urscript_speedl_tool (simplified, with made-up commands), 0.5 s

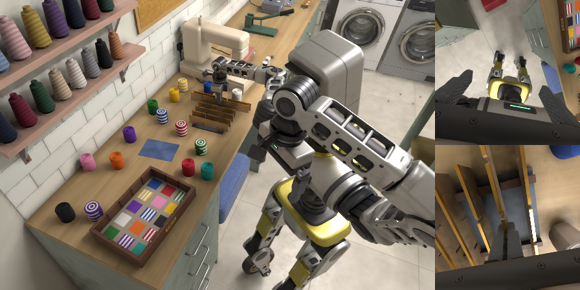R 19 938 1242, 1 100 0, 34 0 94, 3. L 133 511 411, 0 100 0, -48 0 88, 110. Base. Camera 993, 1 71 70, 100 -1 0

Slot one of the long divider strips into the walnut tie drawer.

right: speedl(in_tool([0.082, -0.121, -0.081, 0.00, 0.01, -0.24]), a=5)
right: rq_move(254)
left: speedl(in_tool([0.000, 0.000, 0.000, 0.00, 0.00, 0.00]), a=5)
left: rq_move(0)
set_base([0.000, 0.000, 0.000])
